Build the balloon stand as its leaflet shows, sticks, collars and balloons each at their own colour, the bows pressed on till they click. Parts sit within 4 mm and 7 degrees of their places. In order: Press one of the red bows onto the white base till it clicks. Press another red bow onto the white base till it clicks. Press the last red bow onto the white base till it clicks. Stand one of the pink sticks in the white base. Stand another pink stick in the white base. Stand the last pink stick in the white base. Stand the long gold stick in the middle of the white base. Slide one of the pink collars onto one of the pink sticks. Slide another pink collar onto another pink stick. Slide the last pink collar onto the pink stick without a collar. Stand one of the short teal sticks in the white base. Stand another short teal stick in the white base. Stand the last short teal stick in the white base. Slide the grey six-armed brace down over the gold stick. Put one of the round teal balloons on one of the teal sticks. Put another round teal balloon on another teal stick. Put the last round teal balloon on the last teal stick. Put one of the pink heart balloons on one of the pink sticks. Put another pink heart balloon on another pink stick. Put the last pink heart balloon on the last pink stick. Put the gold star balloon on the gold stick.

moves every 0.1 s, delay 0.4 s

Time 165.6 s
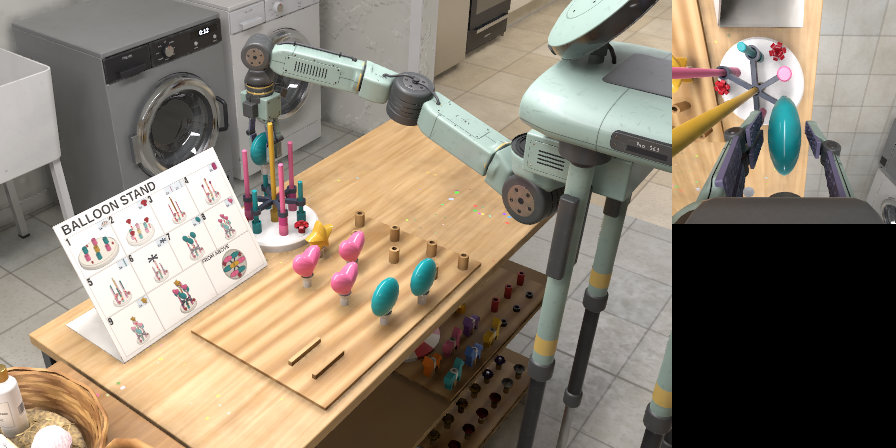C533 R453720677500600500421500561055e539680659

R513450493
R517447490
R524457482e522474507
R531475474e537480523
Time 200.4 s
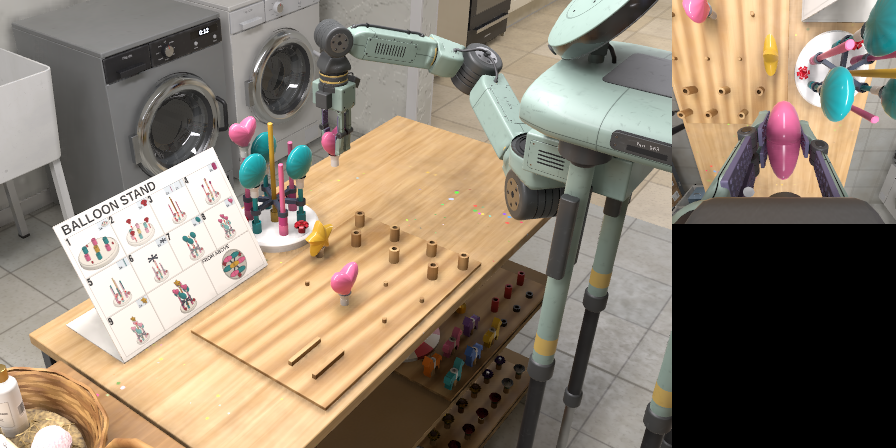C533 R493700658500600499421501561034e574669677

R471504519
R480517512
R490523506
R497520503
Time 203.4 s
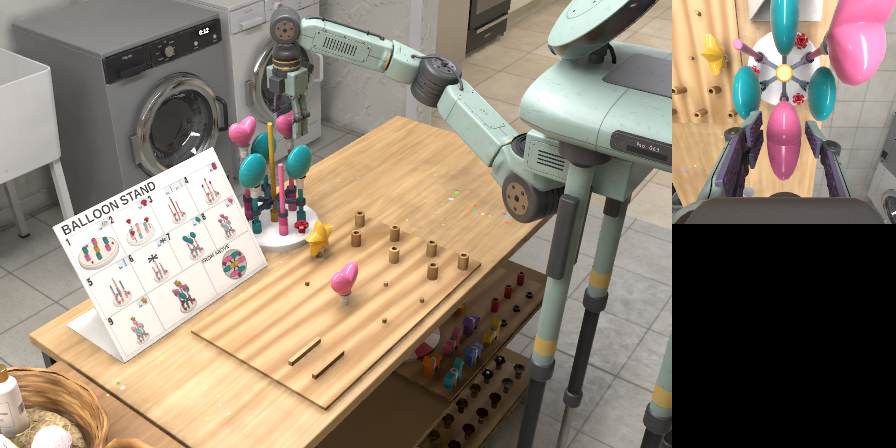C533 R470704675500600500421500562055e554673669

R507467478
R514481460
R518501448
R520515444e521501514
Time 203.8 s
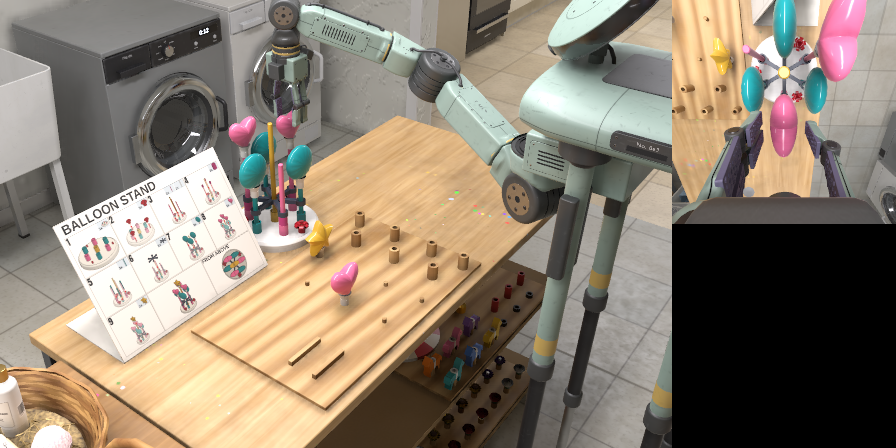C533 R470691674500600500421500561055e552666663

R520525443e518504513
R520526444e512505510
R520527444e506507508
R520528444e502506505
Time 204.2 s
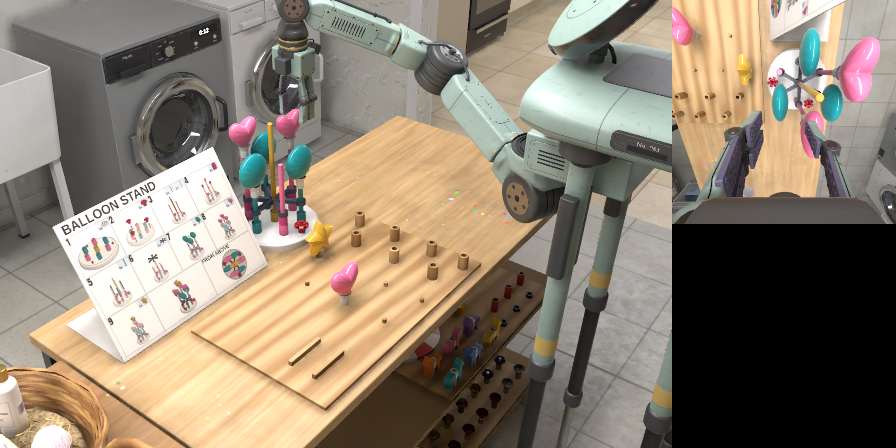C533 R476689655499600501421499561055e559664667

R520528444e499505502
R520528444e495504499
R520527444e491503496
R520528443e487502494
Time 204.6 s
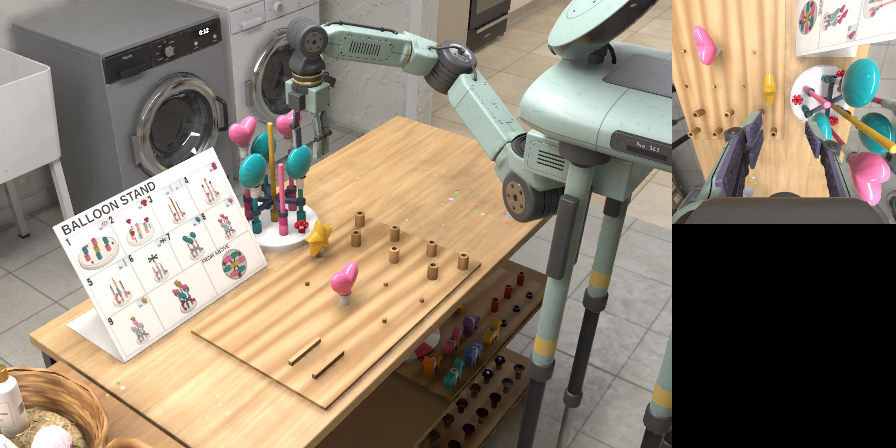C533 R485700632499600501421499561055e562666670

R520529444e478514494
R519530448e474520493
R516531453
R514532460
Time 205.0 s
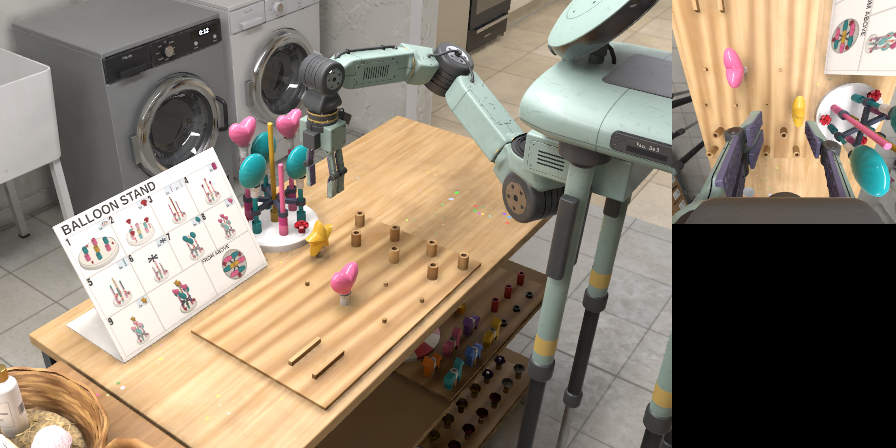C533 R493711609500600501421499561055e559667668

R511531470
R508530479
R505526487e492508497
R502521494e496505499
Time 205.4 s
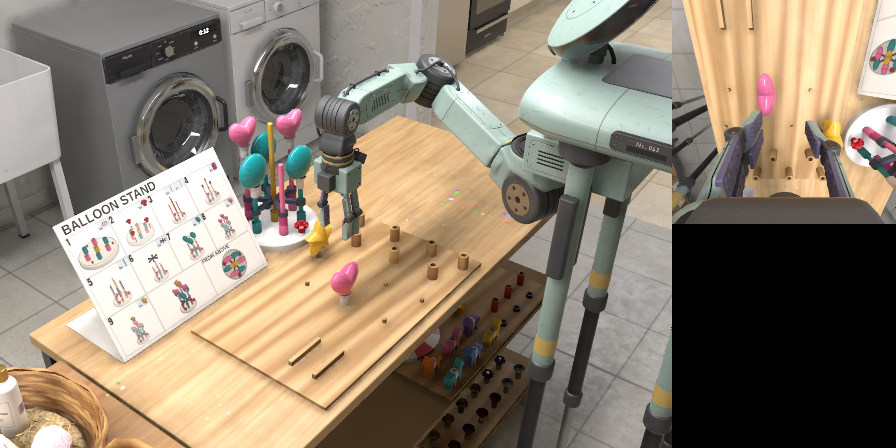C533 R500724590500600501421499562055e549673664

R501512498
R500504500
hold
hold
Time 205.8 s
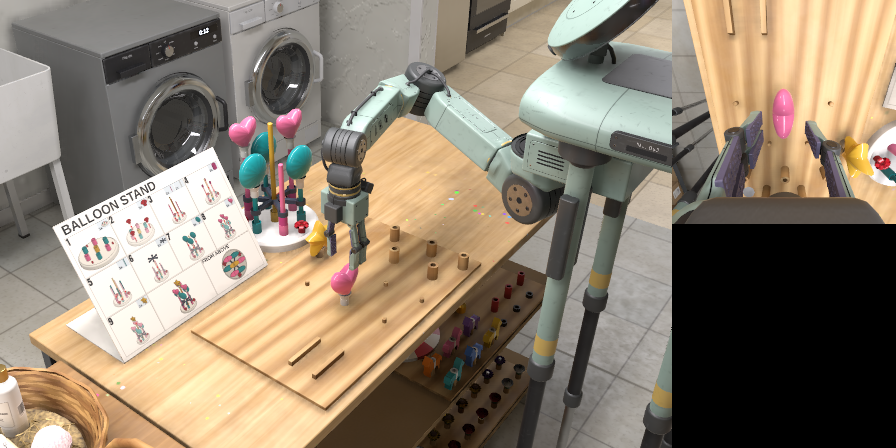C533 R502735583500600501421500562055e545676663

R499514500
R499527501
R499532500
R500527500
R500521500e498507501
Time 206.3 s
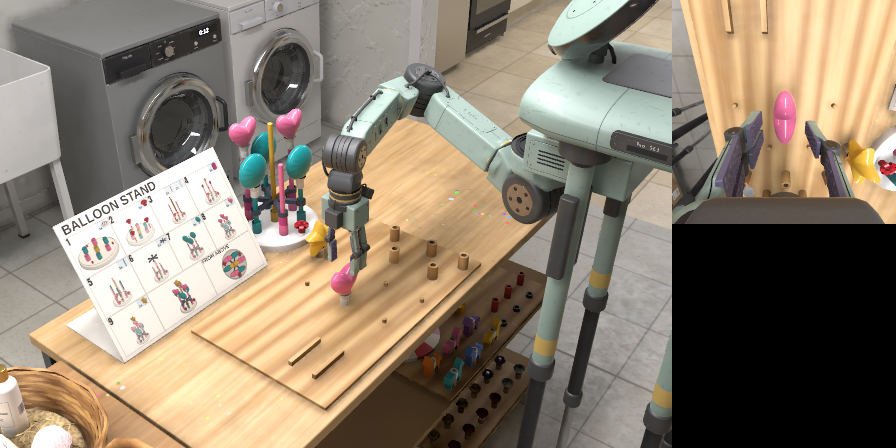C533 R502736583500600500421500561055e544677663

R500515500
R500507500
hold
hold
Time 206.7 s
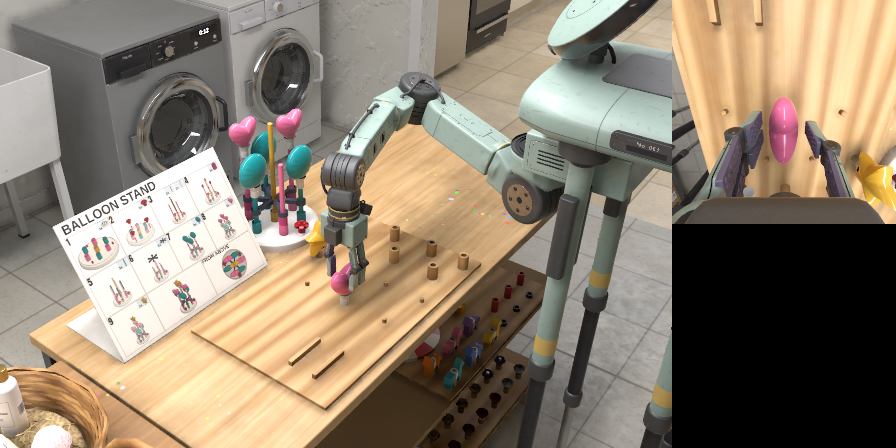C533 R502748583500600500421500561055e543683664

R500499500500501500460
R500500500500501500460
R500500500500500500460
R500500500500500500460
R500500500500500500460
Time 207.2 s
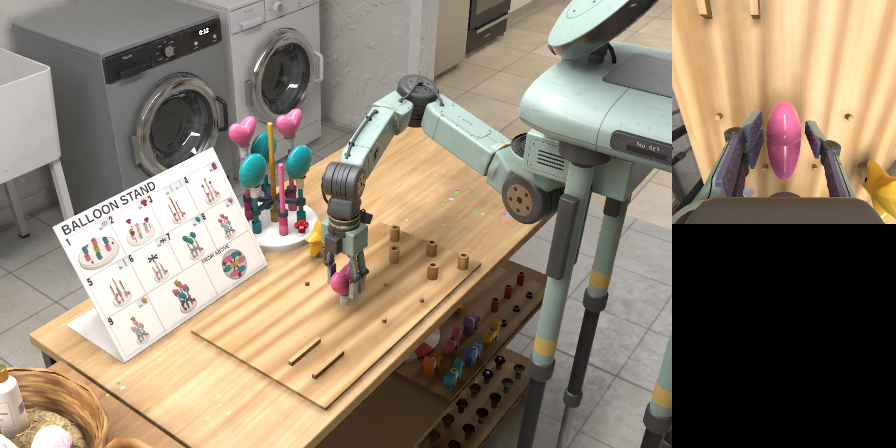C533 R502751583500600500421500562055e543683664

hold
hold
hold
R500498500
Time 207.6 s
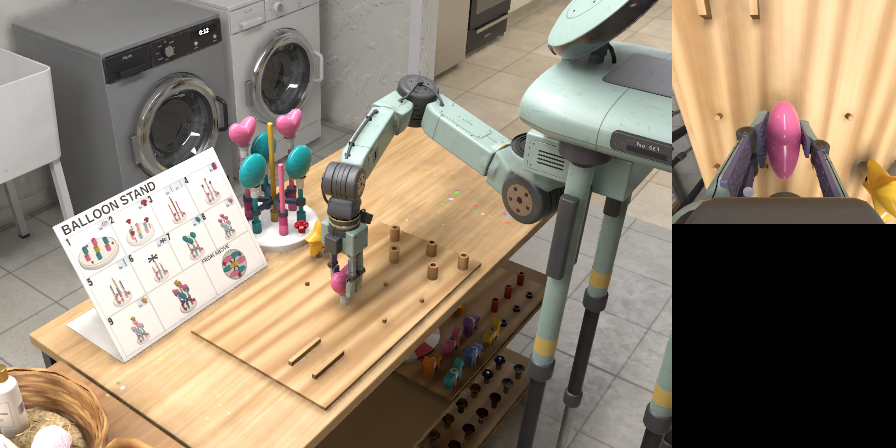C533 R502751583500600500422500562035e543683664

R500489500
R499478501
R497467506
R493461512e511483503
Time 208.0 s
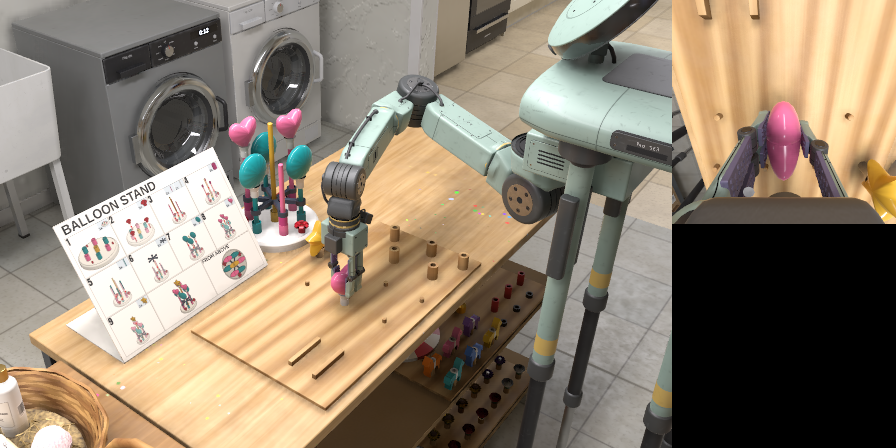C533 R502751583500600500422500562035e543683664

R488458522e514483505
R482456531e516486507
R478458539e516489507
R475461543e514491506
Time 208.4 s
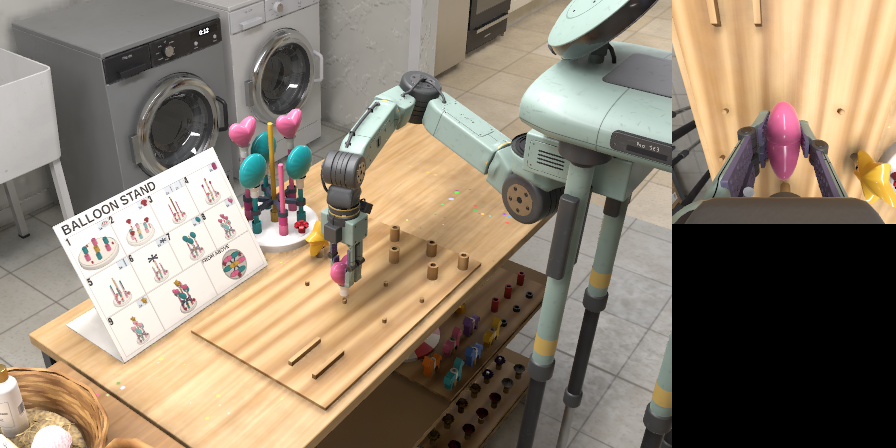C533 R501741585500600500422500562034e545678664

R474463545e510492504
R474464545e507492501
R474466545e504491498
R474466546e501490496
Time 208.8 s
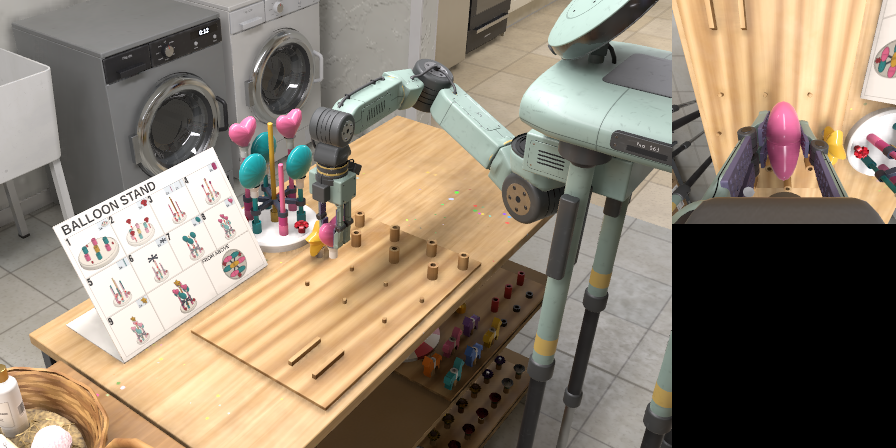C533 R493723598500600499421500562034e552674667

R473465547e498490494
R474467546e495490491
R476473542501499500500e492490488
R478478539
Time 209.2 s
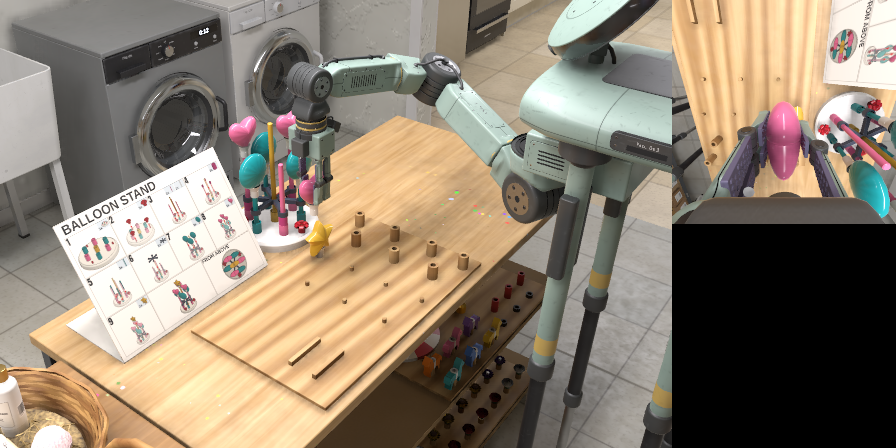C533 R482708617500600499421501562034e554670667

R479488535
R482497530
R488509519
R494515510
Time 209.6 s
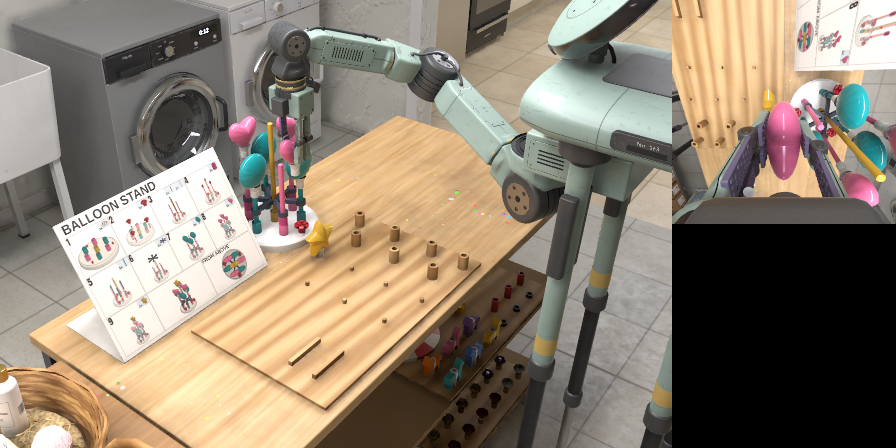C533 R472695635501600499421501561034e551667663

R497512504501500501500
hold
hold
hold
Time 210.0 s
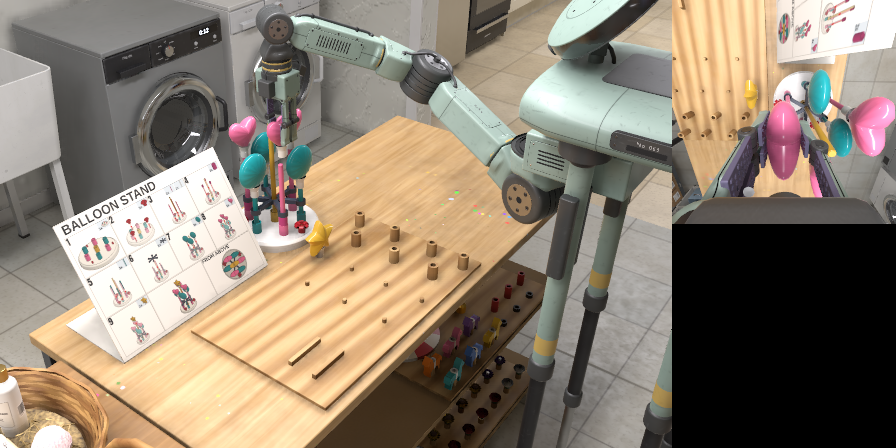C533 R466695645501600500421501561034e548669662

hold
hold
R500504500
R500509501
R499512501
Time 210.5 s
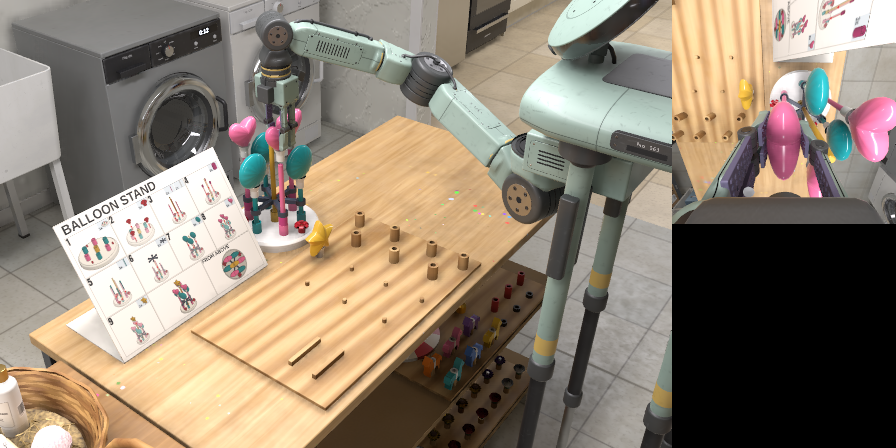C533 R466697646500600500421500561034e548669662

R499511501e502502503
R500510500
R501508500
R500507500
R500504500
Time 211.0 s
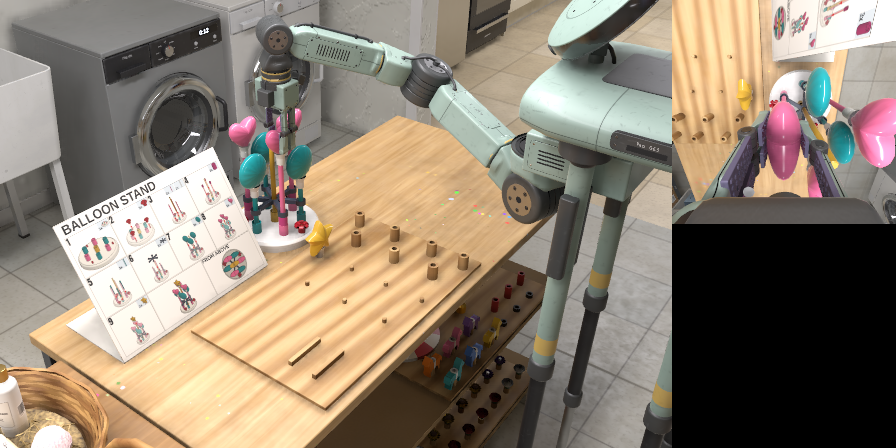C533 R465700646500600500421500561034e548671663

R500502500
hold
hold
R500502500500500500520
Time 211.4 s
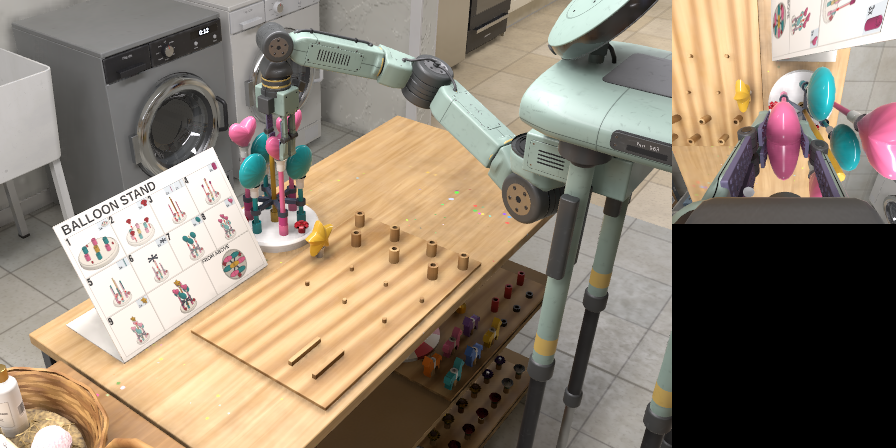C533 R465704646500600500421500561034e549672664

hold
hold
hold
R500499500
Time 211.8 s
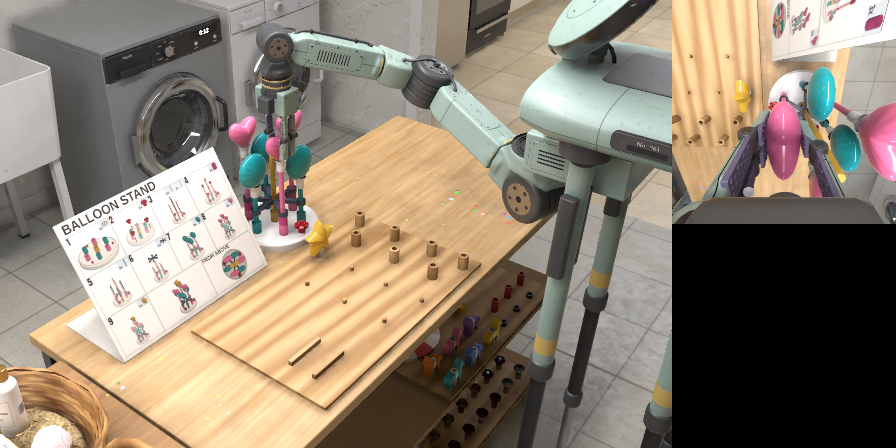C533 R466704646500600500421500561034e549672664

hold
R500493500
R500482500
R500469499
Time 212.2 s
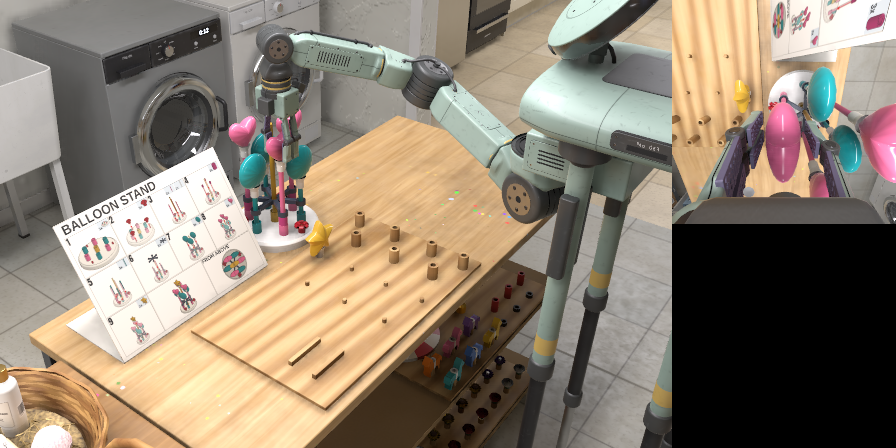C533 R466704646500600500421500561055e549672665

R499458496e493479481
R495465482499500501500e490481479
R489485460497500502500e487492483
R485508444495500504500e487505491
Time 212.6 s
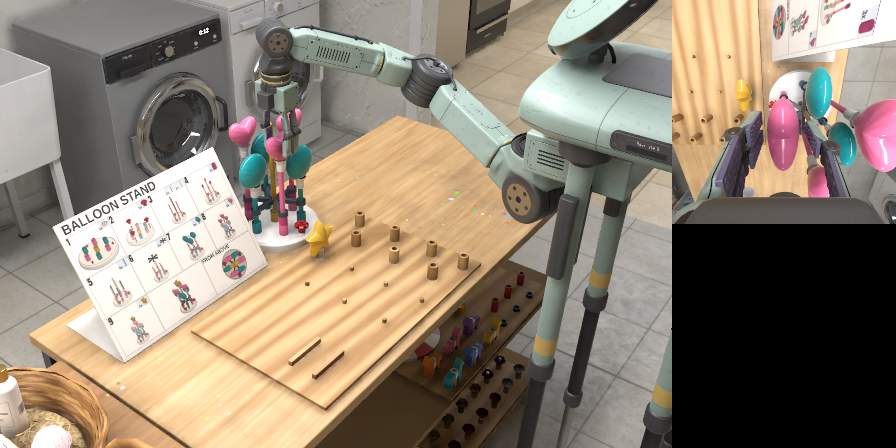C533 R466697646500600500421500561055e548669662

R485525440493500505500e490514500
R497536451492500506500
R514544465491500507500
R532546486491500507500e536534546
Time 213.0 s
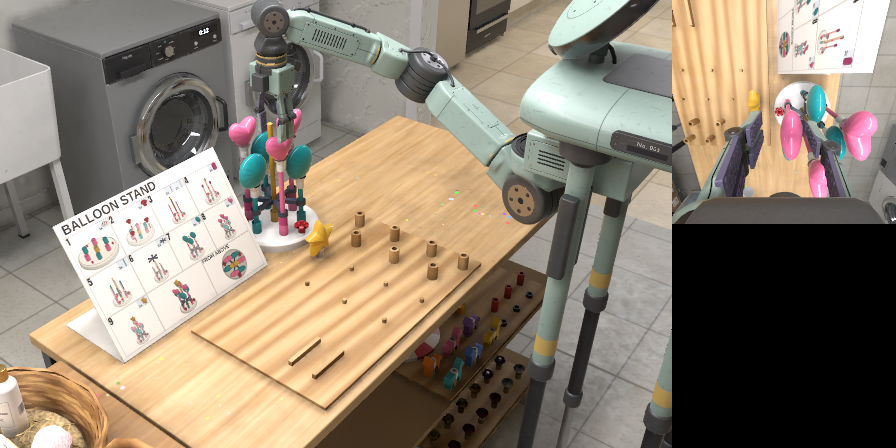C533 R462690632497600496421500561055e543666655

R544542508490500507500e552536552
R547536521490500506500e558537548
R544533523491500505500e556538539
R536535520493500504500e549536529
